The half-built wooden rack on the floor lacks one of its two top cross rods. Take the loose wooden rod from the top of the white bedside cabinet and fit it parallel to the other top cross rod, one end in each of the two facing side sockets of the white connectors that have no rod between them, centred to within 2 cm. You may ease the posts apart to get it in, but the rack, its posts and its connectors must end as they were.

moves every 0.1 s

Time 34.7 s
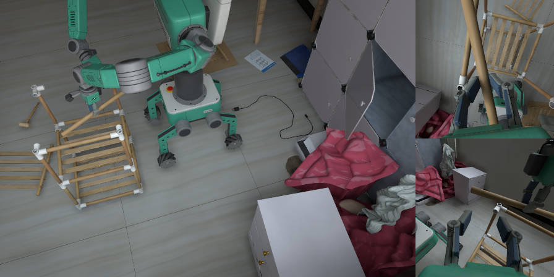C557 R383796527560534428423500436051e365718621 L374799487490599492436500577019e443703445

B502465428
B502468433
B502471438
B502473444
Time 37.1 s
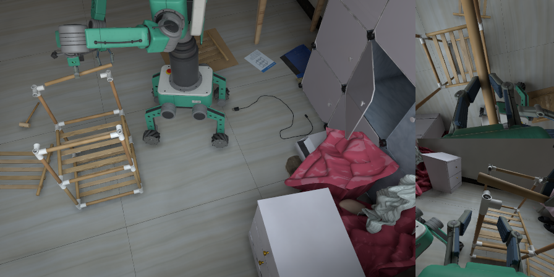C557 R370825581528534410404500471051e377741682 L340816553487599496470500596019e383711497

R510522484 L500516503500502501500
R507511486 L500510503
R503502491 L501504502
R503500495 L501501501
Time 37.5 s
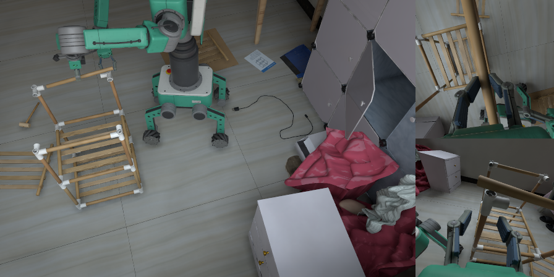C557 R372830576527534410404500472051e378748678 L340820554486599496472500596019e381714499

hold
hold
hold
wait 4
R502501493 L499498500
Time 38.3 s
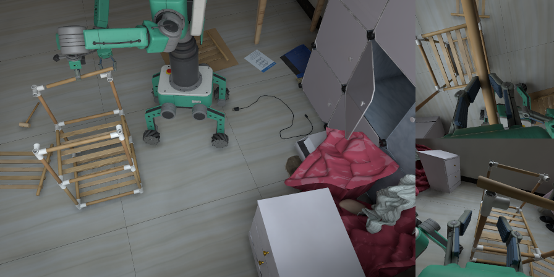C557 R372830576527534410404500472051e378748678 L340820554486599496472500596019e381714499

R504504485 L497499499
R506506481 L496499499
R506506481 L496499499
R505505484499501501500 L496498499
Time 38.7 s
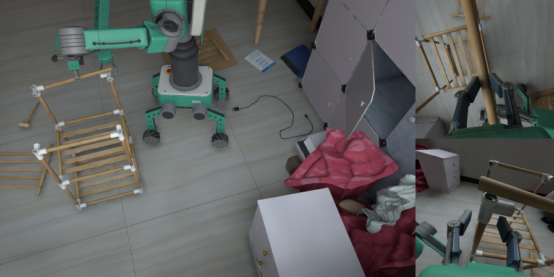C557 R374833568527534410404500471051e378752672 L338821553486599496472500596019e381714499

R504503488 L497499499
R502501493 L498499500
R502500496500500500460 L498498500
R502499498500500500460 L498498500
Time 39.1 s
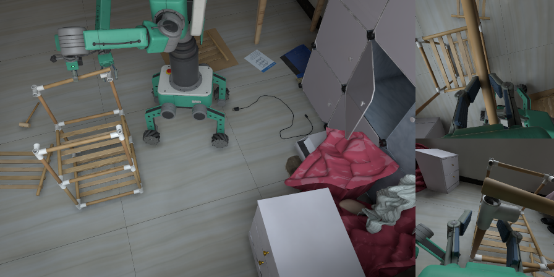C557 R375834564526534410404500472051e379754670 L336821553486599496472500596019e380715499

R501499500500500500460 L498498500
L498499500
hold
R500498501500500500466 L500498500
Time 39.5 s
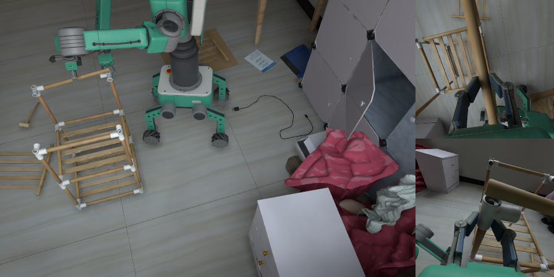C557 R375834564526534410404500472024e379754669 L335821553486599496472500596019e380715499

hold
hold
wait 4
R503498501500500501500 L499498500
R505498502500500502500 L496497500
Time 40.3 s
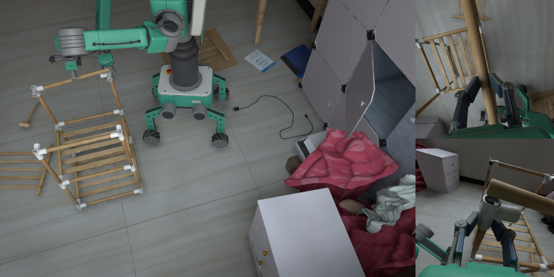C557 R375834564526534410404499472024e379754669 L335821553486599496472500596019e380715499

R507498503499500503500 L494497499
R510498504498500504500 L492497498
R511498503499500504500 L491497497
R510498503499500504500 L490497497
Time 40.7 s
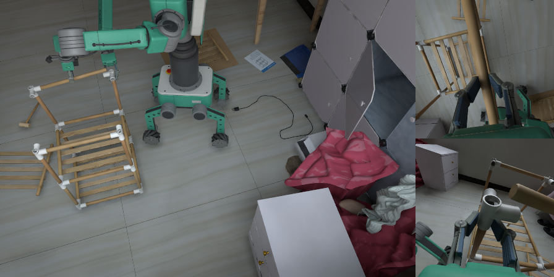C557 R378834566524535409404494472024e379756673 L331820552486599496472500596019e380716499

R510498503499500504500 L491497497
R509498503498500503500 L492498498
R508499503499499502500 L494498499
R506499502499499502500 L495498499
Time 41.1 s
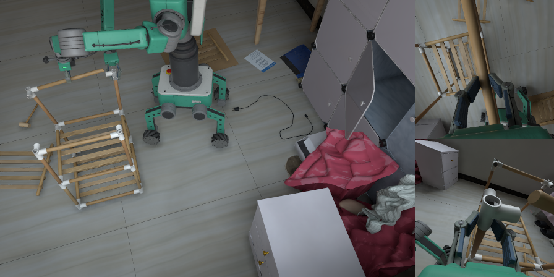C557 R381835566523534409404490472024e379758677 L328820551486599496472500596019e380717499

L498500499499500501500
R504498501 L499502500499500503500
L500504501499500504500
L500504501499500504500
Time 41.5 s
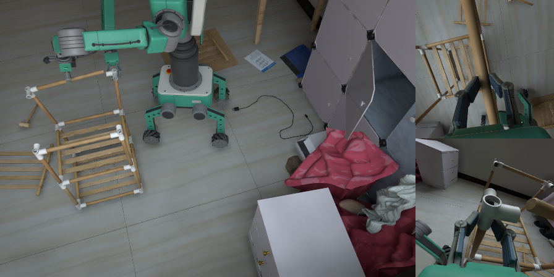C557 R381835566522534409404489472024e379758677 L328821551484599495472500596019e379717500

L501505501498500505500
L500505500499500504500
L500503500499500503500
L500501500499500502500
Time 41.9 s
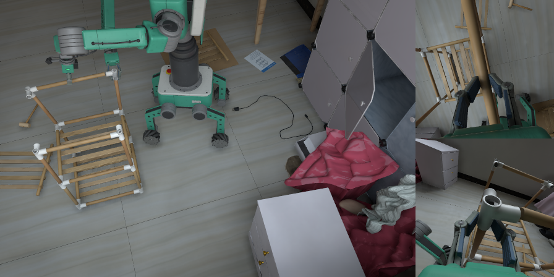C557 R381835566522534409404489472024e379758677 L328824551478597493472500596019e379717501

hold
L500500500500500501500
hold
hold
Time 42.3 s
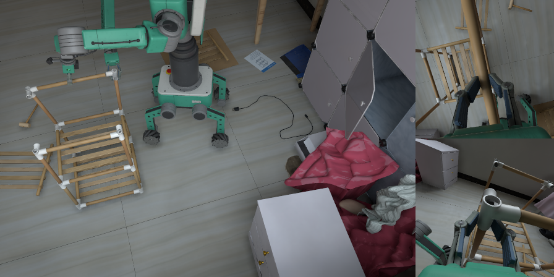C557 R381835566522534409404489472024e379758677 L329824551477597493472500596019e379717501

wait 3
L499498501
L499498501500499500500
hold
hold
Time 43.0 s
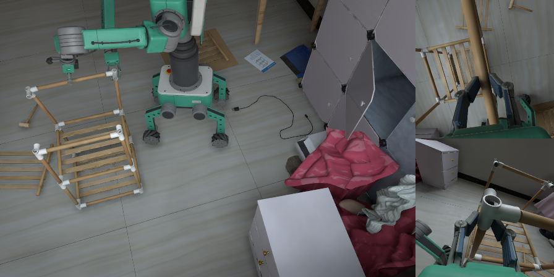C557 R381835566522534409404489472024e379758677 L328824551477597493471500596019e379717502

R501498500500500499500
R500498500
R499498500500500499500
R498498499500500498500 L501499501
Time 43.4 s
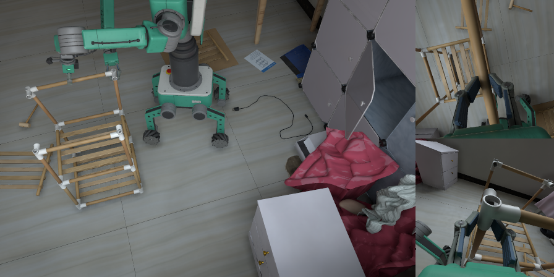C557 R380834566523534409404491473024e379758676 L328824551477597493471500596019e379717502

R496497499501499497500 L503499501
R495497498501499497500 L504499501
R493497498501500497500 L507499502
R491497499501501497500 L509499504
